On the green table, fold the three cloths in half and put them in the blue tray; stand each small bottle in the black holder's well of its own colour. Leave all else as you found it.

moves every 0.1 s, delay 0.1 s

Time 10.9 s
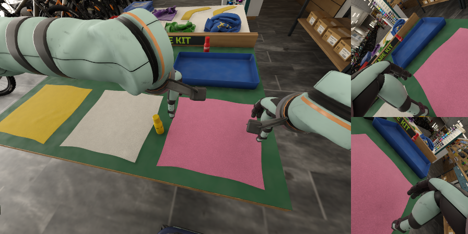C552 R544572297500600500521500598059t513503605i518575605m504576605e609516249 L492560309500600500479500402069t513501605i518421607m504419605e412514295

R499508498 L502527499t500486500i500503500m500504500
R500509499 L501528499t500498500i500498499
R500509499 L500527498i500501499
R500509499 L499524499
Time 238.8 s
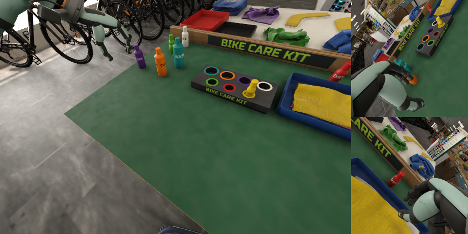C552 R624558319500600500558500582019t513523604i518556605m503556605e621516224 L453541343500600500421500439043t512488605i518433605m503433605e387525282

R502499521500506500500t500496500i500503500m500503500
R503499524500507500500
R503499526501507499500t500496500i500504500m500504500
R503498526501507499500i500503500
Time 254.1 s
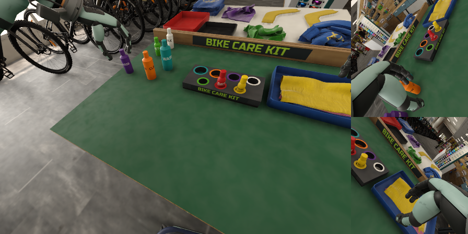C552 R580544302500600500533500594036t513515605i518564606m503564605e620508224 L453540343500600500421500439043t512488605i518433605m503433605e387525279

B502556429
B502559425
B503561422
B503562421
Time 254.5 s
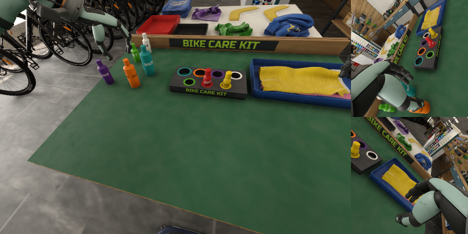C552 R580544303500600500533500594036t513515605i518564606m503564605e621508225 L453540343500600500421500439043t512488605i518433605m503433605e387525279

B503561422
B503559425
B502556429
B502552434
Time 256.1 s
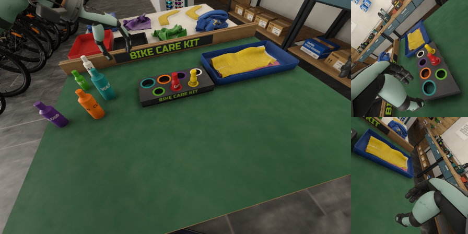C553 R580544302500600500533500594036t513515605i518564606m503564605e619508221 L453540343500600500421500439043t512488605i518433605m503433605e387525282

L490499502500497500500
L480499506500493500500
L471499509500490500500
L464500511500488500500
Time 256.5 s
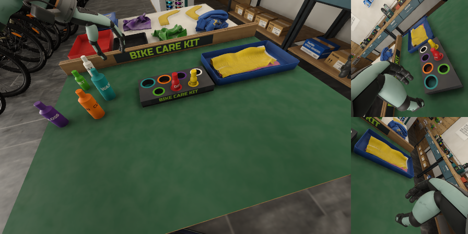C553 R580544302500600500533500594036t513515605i518564606m503564605e619508221 L447541346500600500425500434043t512488605i518433605m503433605e385525280

L459501512500486500500
L457501513501486500500
L457500513501486501500
L458500513500485501500
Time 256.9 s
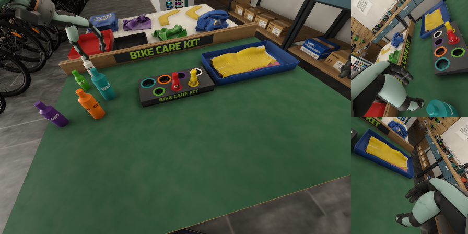C553 R580544302500600500533500594036t513515605i518564606m503564605e619508221 L429542352501600500440501420043t512488605i518433605m503433605e381524275

L458501513500485501500
L458501514500486500500
L458502513500486500500
L463507511501487501500
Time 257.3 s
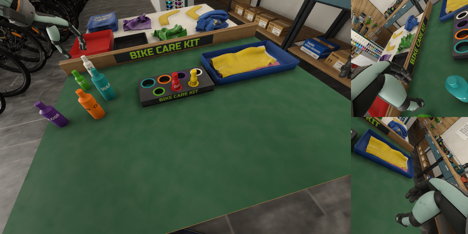C553 R580544302500600500533500594036t513515605i518564606m503564605e619508221 L410543358501600499459500409043t512488605i518433605m503433605e379524272

L470512508501490501500
L477516505500493501500
L484520503500495501500
L489519502501496500500
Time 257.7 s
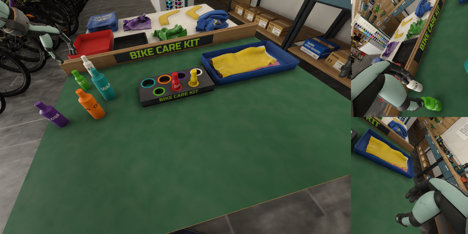C553 R580544302500600500533500594036t513515605i518564606m503564605e619508221 L398549362500600500472500404043t512488605i518433605m503433605e378525271

L491516500501497500500
L494511499
L497506499500499500500
hold
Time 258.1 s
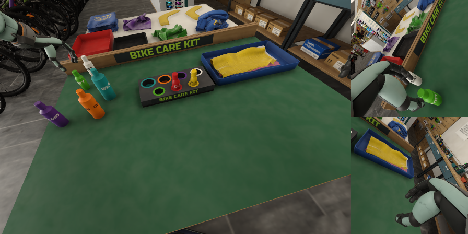C553 R580544302500600500533500594036t513515605i518564606m503564605e619508221 L394556362500600500476500403043t512488605i518433605m503433605e376526269

L500499499
hold
L501498499
Lt501499500i499501500
L501499499m500501500
L501501498t500498500i500502500m500502500
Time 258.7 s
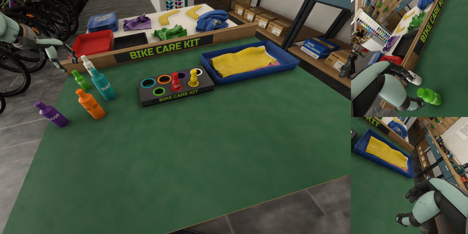C553 R580544302500600500533500594036t513515605i518564606m503564605e619508221 L394557363500600500476500403043t513488605i518433605m503433605e376527269

L501504498500500501500t500495500i500503500
L502506498t500498500i500502500m500502500
L503508498t500497500i500502500
L502510498t500493499i500505499m500503499
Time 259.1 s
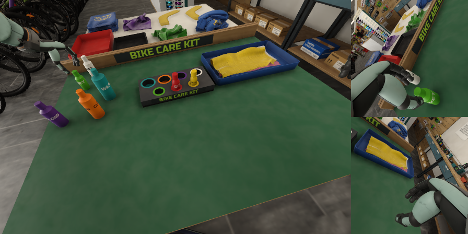C553 R580544302500600500533500594036t513515605i518564606m503564605e619508221 L395560362500600500476500403037t513485605i518436605m503435605e376527268

L501509498t500499500i500501500m500501500
L500508498t500495499i500504500m500502500
L500505499t500502500i500500501
L501502499m500502500
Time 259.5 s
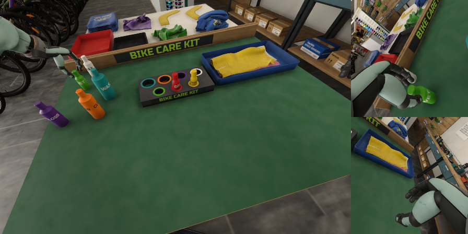C553 R580544302500600500533500594036t513515605i518564606m503564605e619508221 L395564362500600500476500403030t513481604i518439605m503437605e375528268

Li500499500
hold
Lt500498500i500505499m500502500
Lt500496500i500506500m500504500
Lt500496500m500504500
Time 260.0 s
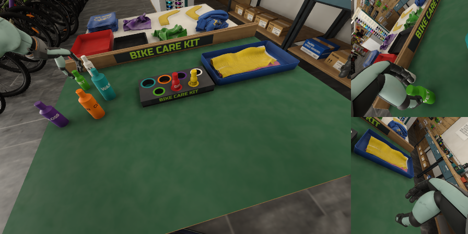C553 R580544302500600500533500594036t513515605i518564606m503564605e619508221 L395565362500600500476500403031t513483604i518440605m503439605e375528268

Lt500496500i500505500m500504500
Lt500497500i500506500m500504500
Lt500497500i500505500m500504500
Lt500496500i500505500m500504500
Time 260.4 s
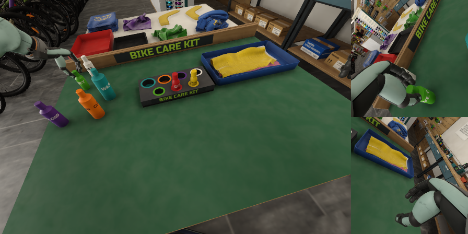C553 R580544302500600500533500594036t513515605i518564606m503564605e619508221 L395565362500600500476500403020t513478604i518447605m503444605e375528268

Li500506500m500504500
Lt500501500m500505500
Li500500499m500505500
Lt500496499i500504499m501500500
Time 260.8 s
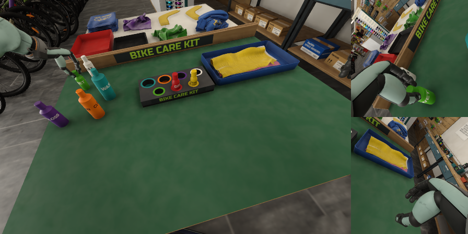C553 R580544302500600500533500594036t513515605i518564606m503564605e619508221 L395565362500600500476500403014t513477605i518452606m503449605e375528268

Lt501488497i500507498m500500499
Lt501485496i499509497
Lt501488497m500503498
Lm500505498
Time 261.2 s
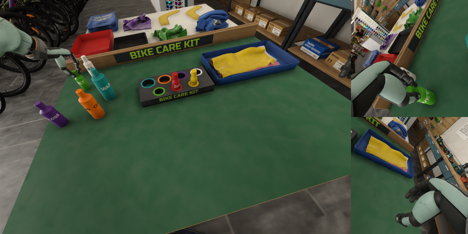C553 R580544302500600500533500594036t513515605i518564606m503564605e619508221 L395565362500600500476500403010t513474604i518455605m503448605e375528268

Lt500494498i500502499m501508497
Li500501500
hold
Lt500493498
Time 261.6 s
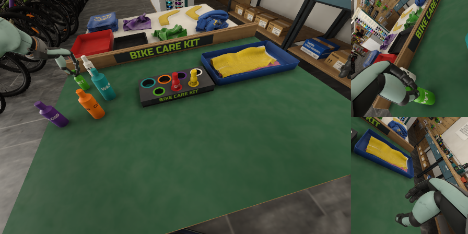C553 R580544302500600500533500594036t513515605i518564606m503564605e619508221 L395565362500600500476500403005t514471603i517459604m504448605e375528268

Lt500492498
Lm500508497
Lt500493499m500506498
Lt500498499m500502499
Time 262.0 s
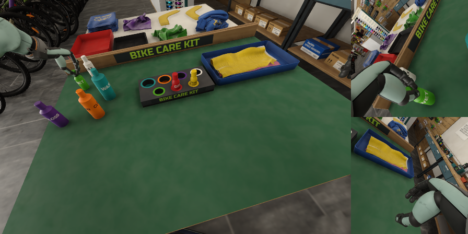C553 R580544302500600500533500594036t513515605i518564606m503564605e619508221 L395565362500600500476500403005t514471603i517459604m504448605e375528268

Lt500501500i500499500m500499500
Lt500502500m500499500
Lt500502500i500497500m500498500
Lt500503499i500497500m500498499
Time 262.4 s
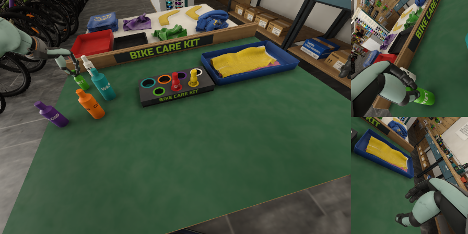C553 R580544302500600500533500594036t513515605i518564606m503564605e619508221 L395565362500600500476500403008t514473604i517458604m503447606e375528268

Lt500506500i500492501m500495500
Lt499510501i500483501m500491500
Li500484501m500493500
hold
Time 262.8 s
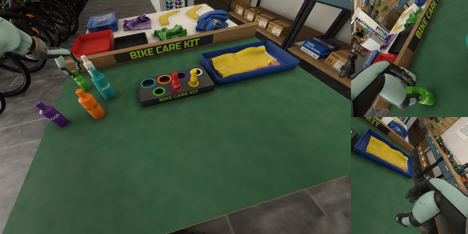C553 R580544302500600500533500594036t513515605i518564606m503564605e619508221 L395565362500600500476500403025t513480604i517446605m503440605e375528268

Li500495500
hold
hold
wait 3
L497498499t500497500
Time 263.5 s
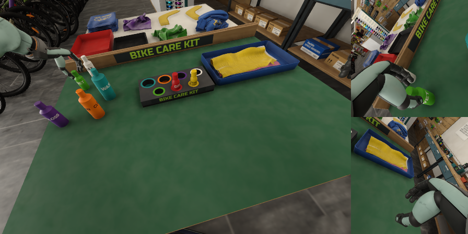C553 R580544302500600500533500594036t513515605i518564606m503564605e619508221 L395565362500600500476500403033t513484604i517438605m503438605e375528268

L495498499t501493499i500503500m500502500
L496499498t500497500m500504500
Lt500496499m500502500
Lt500501500m500501500
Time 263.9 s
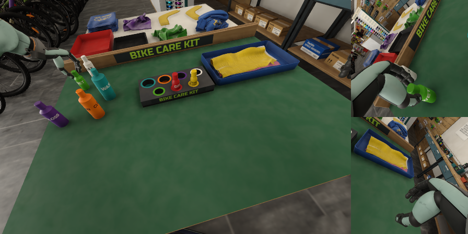C553 R580544302500600500533500594036t513515605i518564606m503564605e619508221 L393565362500600500476500403026t513479604i517441605m503440605e375528268

Lt500498500i500501500m500501500
Lt500494499i500504499m500502499
Lt500497500i501503500m500505500
Lt500498501i501503501
Lt500499501i500502501m500504501
Lt500498500i500504500m500504500
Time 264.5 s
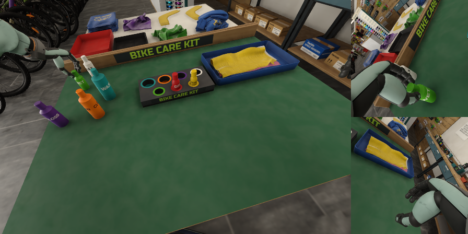C553 R580544302500600500533500594036t513515605i518564606m503564605e619508221 L393565362500600500476500403019t513475604i518444605m503444605e375528267

Lt500496500i500505500m500505500
Lt500496500i500505500m500505500
Lt500501500i500499500m500505500
Lt500496499i500503499m500501499
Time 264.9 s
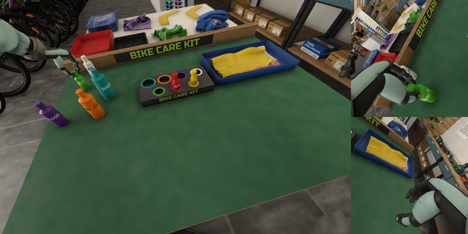C553 R580544302500600500533500594036t513515605i518564606m503564605e619508221 L393565362500600500476500403014t513474605i518448606m503449606e375528267

Lt501489497i499507498m500502499
L501498499t501487496m500502498
hold
Li500508497m500504498
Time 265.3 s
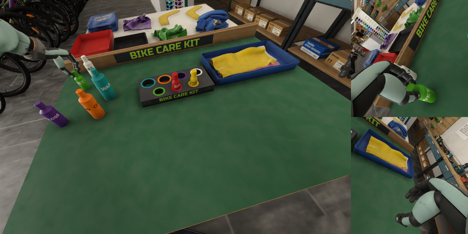C553 R580544302500600500533500594036t513515605i518564606m503564605e619508221 L394565362500600500476500403012t513473605i518448606m503449605e375528268

Li500509497
Lt500489497
hold
Lt501488496
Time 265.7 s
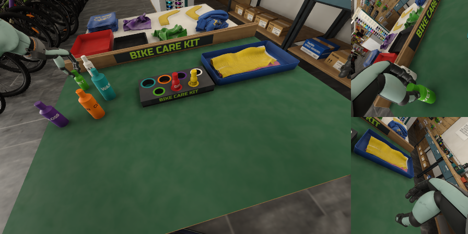C553 R580544302500600500533500594036t513515605i518564606m503564605e619508221 L394565362500600500476500403012t513473604i518448605m503450605e375528268

Lt501487496
Li499509497
L500495499m501505498
L500491499t502486496
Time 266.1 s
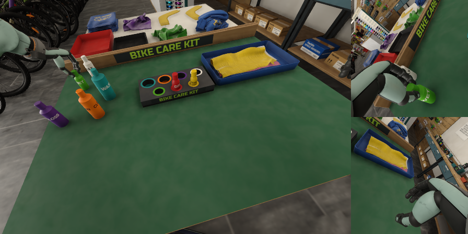C553 R580544302500600500533500594036t513515605i518564606m503564605e619508221 L394565362500600500476500403011t512473604i518449605m503450605e375528268

L500485498i499510497
L501480498
L502475499t501486495
L505474499t501485495e506496507
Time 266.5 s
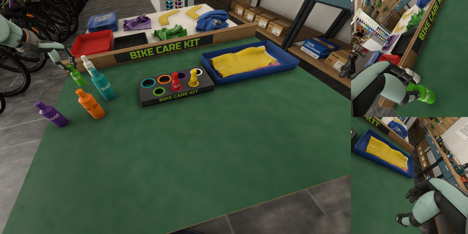C553 R580544302500600500533500594036t513515605i518564606m503564605e619508221 L394558362500600500476500403011t513473605i517448606m503450605e376527268

L518479501500501500500i500511496e508497510
L531485504
L539491506500501499500
L542495506
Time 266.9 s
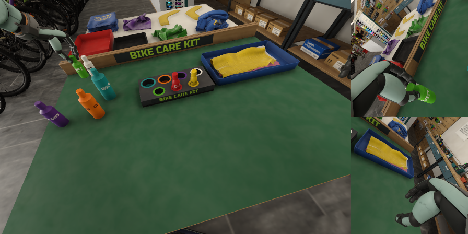C553 R580544302500600500533500594036t513515605i518564606m503564605e619508221 L403551364500600500475500403011t513473604i518449606m503449605e378525272

L543497505
L543497504501501500500
L543497502501502499500
L543498498
